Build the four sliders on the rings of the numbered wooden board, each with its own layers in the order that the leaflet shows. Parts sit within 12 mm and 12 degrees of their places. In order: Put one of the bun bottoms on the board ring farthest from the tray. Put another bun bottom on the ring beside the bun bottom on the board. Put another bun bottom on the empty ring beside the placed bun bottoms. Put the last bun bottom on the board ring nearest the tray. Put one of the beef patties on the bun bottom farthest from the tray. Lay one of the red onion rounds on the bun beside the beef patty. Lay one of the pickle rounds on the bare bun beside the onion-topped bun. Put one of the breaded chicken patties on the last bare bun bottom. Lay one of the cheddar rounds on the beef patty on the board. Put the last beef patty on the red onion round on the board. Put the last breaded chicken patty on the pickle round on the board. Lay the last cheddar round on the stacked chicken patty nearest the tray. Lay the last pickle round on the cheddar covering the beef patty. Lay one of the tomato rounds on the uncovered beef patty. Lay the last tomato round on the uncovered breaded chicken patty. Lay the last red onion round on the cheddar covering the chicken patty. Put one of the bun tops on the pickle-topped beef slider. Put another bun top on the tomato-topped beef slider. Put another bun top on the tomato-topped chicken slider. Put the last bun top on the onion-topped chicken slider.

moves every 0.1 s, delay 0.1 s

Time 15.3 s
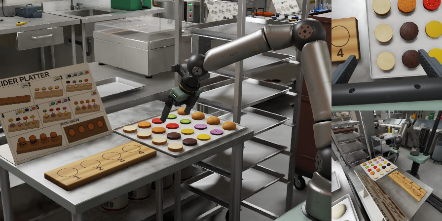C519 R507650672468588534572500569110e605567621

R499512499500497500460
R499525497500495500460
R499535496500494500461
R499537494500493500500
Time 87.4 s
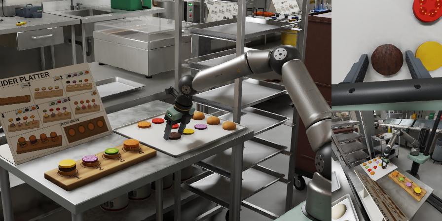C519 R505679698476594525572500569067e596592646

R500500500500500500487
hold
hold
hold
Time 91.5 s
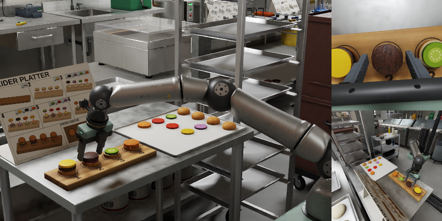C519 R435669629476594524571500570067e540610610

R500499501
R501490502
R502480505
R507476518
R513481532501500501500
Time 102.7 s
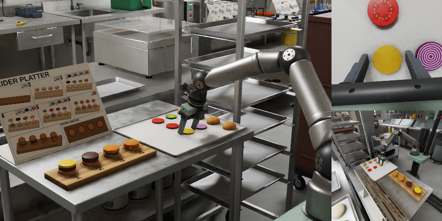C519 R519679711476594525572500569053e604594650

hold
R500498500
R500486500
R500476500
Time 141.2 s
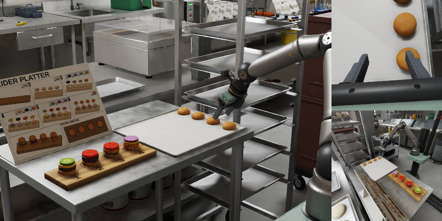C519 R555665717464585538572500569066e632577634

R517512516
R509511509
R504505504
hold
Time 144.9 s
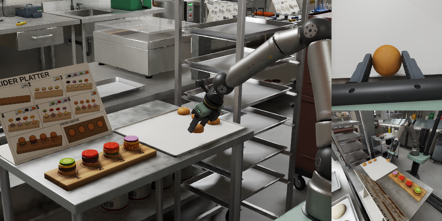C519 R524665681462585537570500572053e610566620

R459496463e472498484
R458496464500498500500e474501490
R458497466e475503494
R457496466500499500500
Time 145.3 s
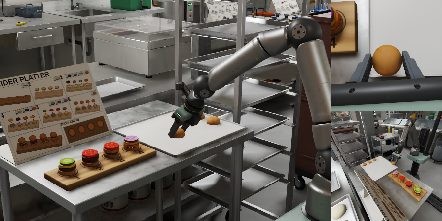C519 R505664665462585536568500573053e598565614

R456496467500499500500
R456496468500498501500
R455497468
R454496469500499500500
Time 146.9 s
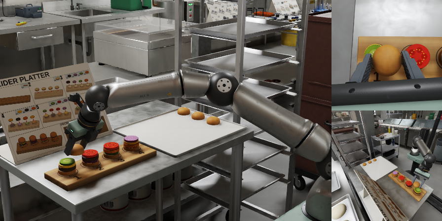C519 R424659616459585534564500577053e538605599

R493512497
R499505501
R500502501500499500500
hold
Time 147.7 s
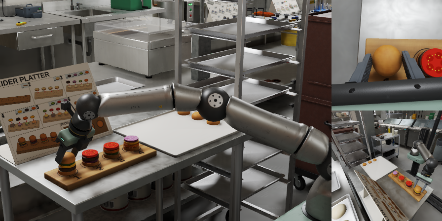C519 R419664614459585534563500577066e533613595

hold
R500498500
R500489500
R502477502
R507466507
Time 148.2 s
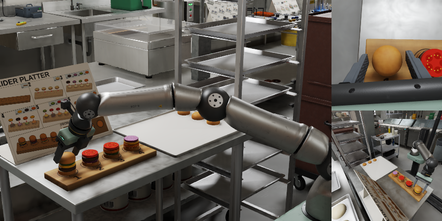C519 R419662614459585534563500577067e533613595

R514463514500501500500
R525475524499501499500
R534491533
R539502538499501499500
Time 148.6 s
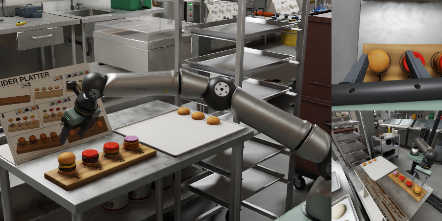C519 R425649620460585534564500577067e539603599

R540506537499501499500
R539507538499501498500
R540507539498501498500
R540507538498501498500
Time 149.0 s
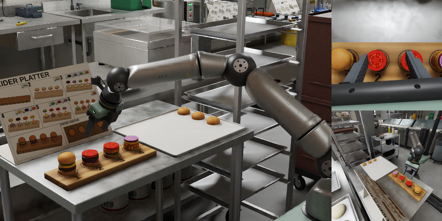C519 R442650637461586533565500576067e555590613

R540506538498501498500e530485516
R539507538498501498500
R539507538499501498500
R539507538499501498500
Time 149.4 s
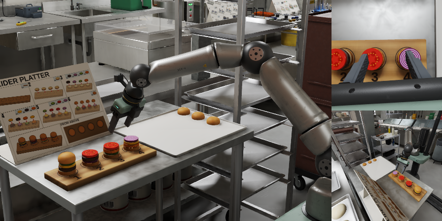C519 R460653654464588532566500575067e569583621

R539507538498501498500
R539507539498502498500
R540507538498502498500
R539506538499501498500
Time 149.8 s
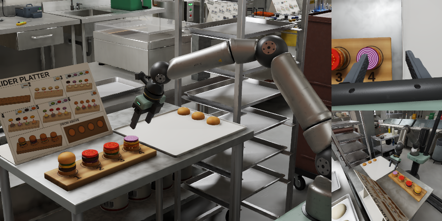C519 R478657671467589530568500574067e581581628

R539507539499501498500
R540508539498501498500
R540507538498501498500
R539507538498502498500
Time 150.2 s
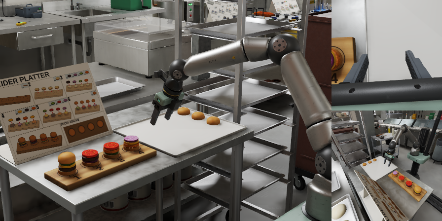C519 R495660688470591529569500573067e592581634

R539507538
R539507538499501499500
R540506538499501498500
R539506539499501498500
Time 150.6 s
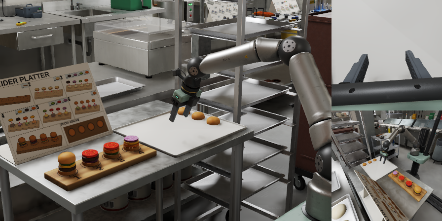C519 R513663705472592527570500571067e602584641

R540507539498501499500
R539507538498501499500
R539507537499501499500
R536507535500501499500
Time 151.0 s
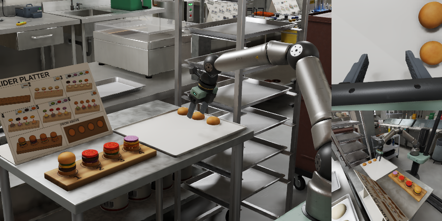C519 R530665722474593525571501570067e610590648

R533507532500501499500
R525508525
R518508517
R509505508500500499500
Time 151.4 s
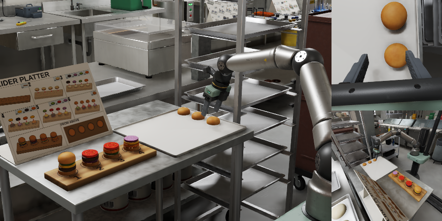C519 R544669736476594525572500569067e616597653

hold
hold
R500500500
R500502500
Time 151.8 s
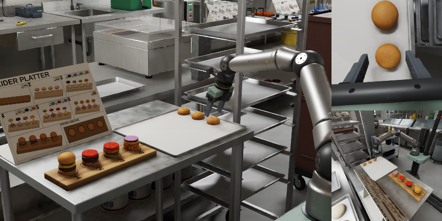C519 R547670738476594525572500569067e617598654

R500511501
R500521502
R500522501
R500515500
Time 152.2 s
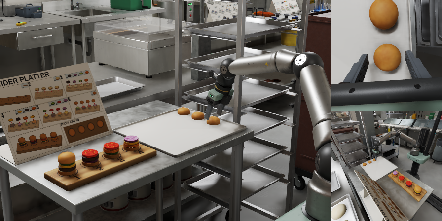C519 R547675738477594525572500569067e616600655

R500507500
hold
hold
hold
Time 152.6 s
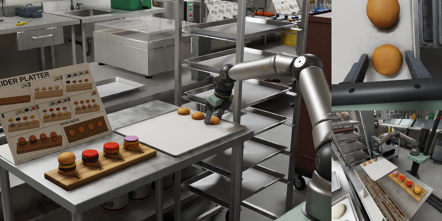C519 R547679738477594525572500569067e616602656

R500500500500500500485
hold
hold
hold
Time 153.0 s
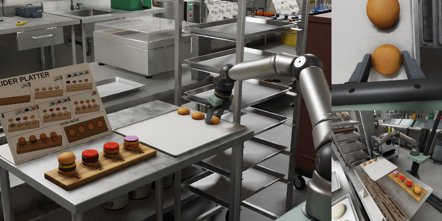C519 R547679738477594525572500569054e617602656

R500493500
R500480500
R500477500
R500487500e498494497
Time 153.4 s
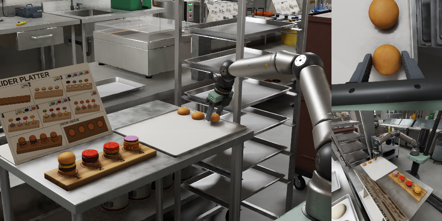C519 R547673738476594525572500569052e617600655

R500498500e498497498
hold
hold
R495492495
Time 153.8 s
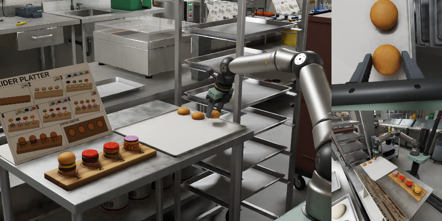C519 R547672738476594525572500569052e616599654

R488485489
R478486479
R470492471
R464495465
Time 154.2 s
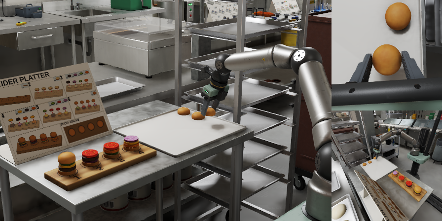C519 R540667731477594525572500569052e614595652

R461496462
R461496462
R461496462
R461497462
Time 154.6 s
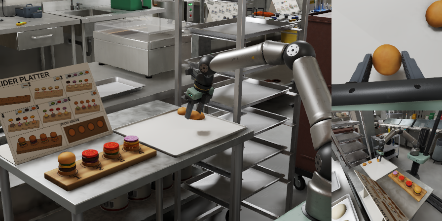C519 R523665715477594525572499569052e606589646

R461496462
R461496461
R460496461
R460497462
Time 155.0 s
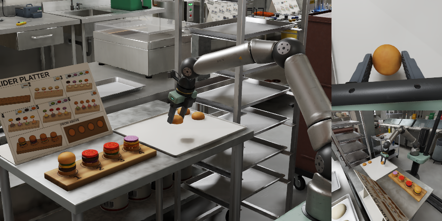C519 R505663698477594525572499569052e596585640

R461497462
R461496462499499501500
R461496462
R461497462500500500500
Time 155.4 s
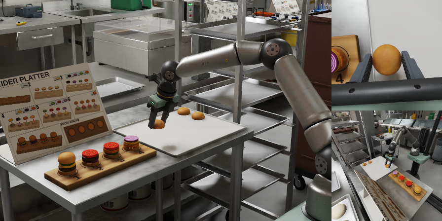C519 R488662681476594524572500570052e585585635

R460497462
R460496462
R461496462
R461496461
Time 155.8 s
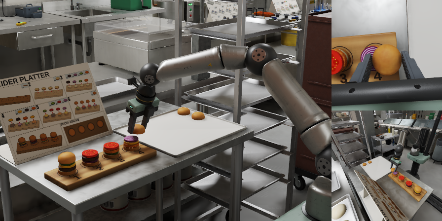C519 R470660664476594524572500570052e572588629

R461496462
R461497462
R460497462
R460497462
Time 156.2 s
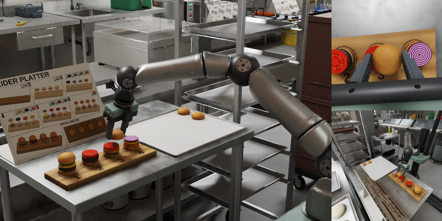C519 R453659647476594524572500570052e558594621

R462498463
R468505468
R475513476
R486514487
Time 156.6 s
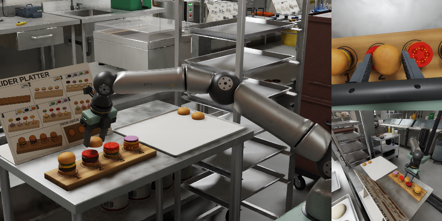C519 R438660632477594524572500570052e543605610

R495512495500499501500
R499506500
R500502501
hold
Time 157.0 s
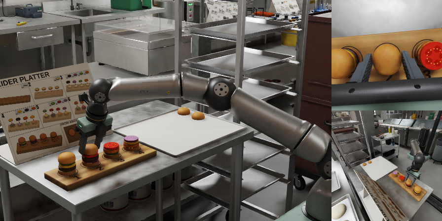C519 R435664630476594524571500570052e539609608

R500500500
R500500500500500500514
hold
R500500500
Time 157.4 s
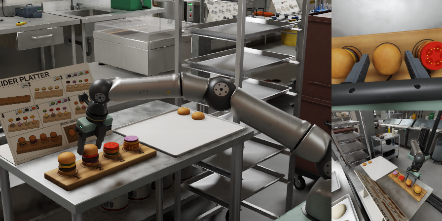C519 R435664630476594524571500570066e540609608

hold
R500498500
R500489500
R501478501
R505468507
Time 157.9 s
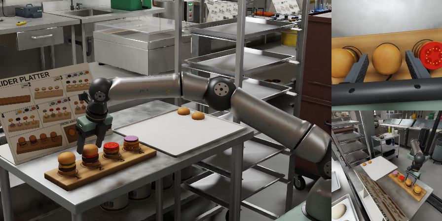C519 R435662630476594524571500570066e539609607

R511464514
R520475526
R527490535e527474522
R531501541e531475525
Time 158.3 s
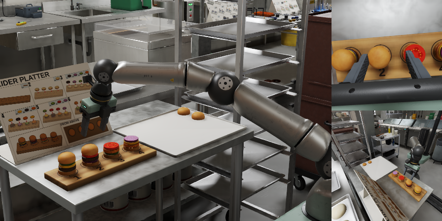C519 R440649636476594524571500570066e544603610

R532505541501500500500e531480526
R532508541
R532507540
R532507540500501501500
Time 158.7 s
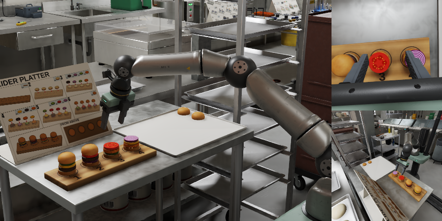C519 R454651654475594525571500570066e557594621

R532507542
R533507542501500500500
R532507541
R532507540
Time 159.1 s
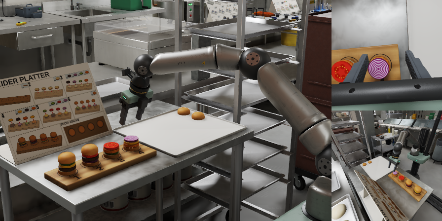C519 R468654673475593526572500570066e569590630

R532507541500500501500
R532507541
R532507541501501501500
R531508541
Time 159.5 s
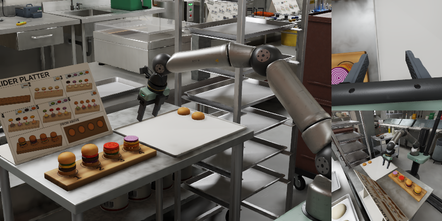C519 R483657691474593526571500570066e579590637

R532507541
R532507541501500500500
R532507541
R532507541501500501500
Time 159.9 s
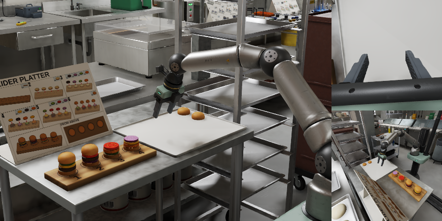C519 R497660709473592528572500569066e588593644

R532508541
R533507541
R532507541
R532507542
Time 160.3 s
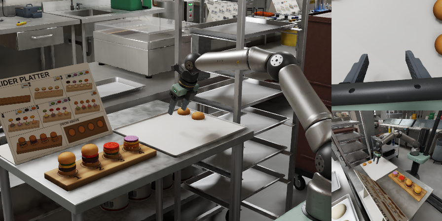C519 R511663727473592528572500570066e595600651

R531508541501500500500
R530508538
R527507534501501501500
R520507527
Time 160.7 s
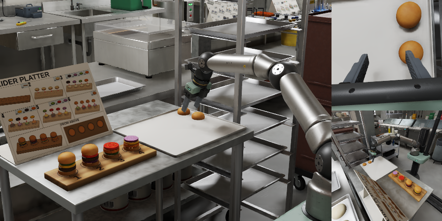C519 R525667745472592529572500570066e598610657

R514508518
R507505509
hold
hold
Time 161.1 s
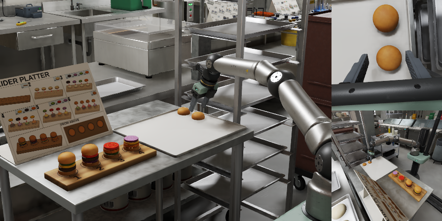C519 R532670753472591529572500569066e598617660

hold
R500512500
R500523501
R501523501
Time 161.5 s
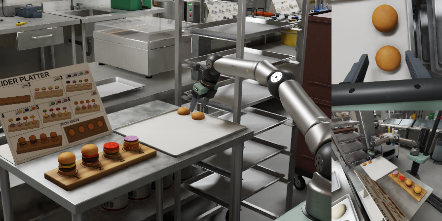C519 R532671753472591530572500569066e598617660

R500515500
R500506500
hold
R500500500
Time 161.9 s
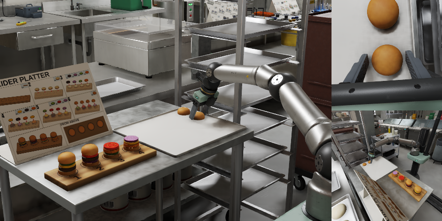C519 R532679754472591530572500569066e599620661

hold
R500500500500500500486
hold
R500500500
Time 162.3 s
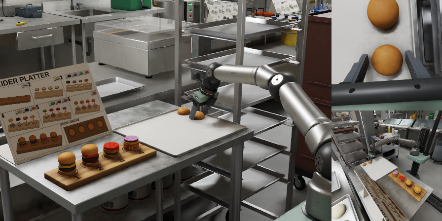C519 R532679754472591530572500569055e599620662

hold
R499498500
R500487500
R500476500
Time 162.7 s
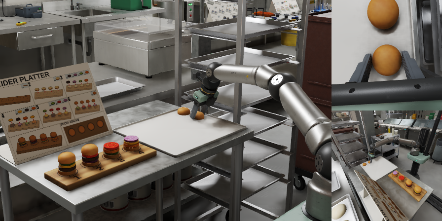C519 R532678754472591530572500569053e599619661

R500481500
hold
hold
R501500500
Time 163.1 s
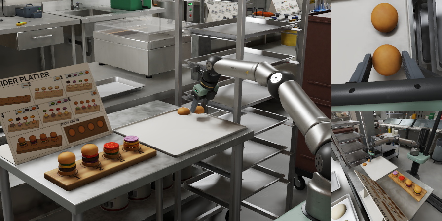C519 R532672754472591530572500569053e598618661

hold
R499500499
R493499491e499490496
R486497481
R479495471
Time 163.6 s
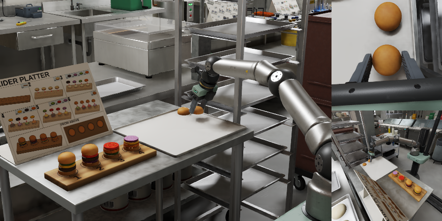C519 R530672751472591530572500569053e598616660

R473495464
R469494459
R467494456500499500500
R467494456
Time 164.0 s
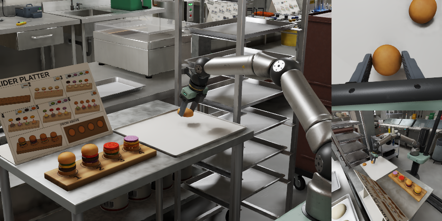C519 R517669735472591530572500569053e598605655

R467494456
R467494456
R467493456
R467493456
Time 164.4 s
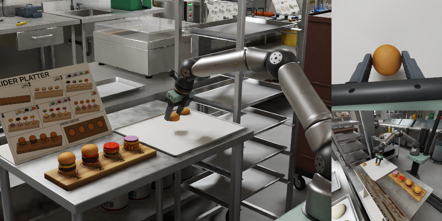C519 R503667715472591530572500569053e593596648

R467494455499499500500
R467494455
R467494456e478490481
R467494456
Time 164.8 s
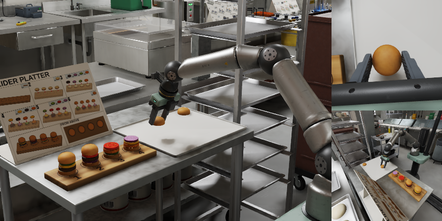C519 R488664695472591529571500570053e585590640

R467494456
R467494456
R467494456
R467494456
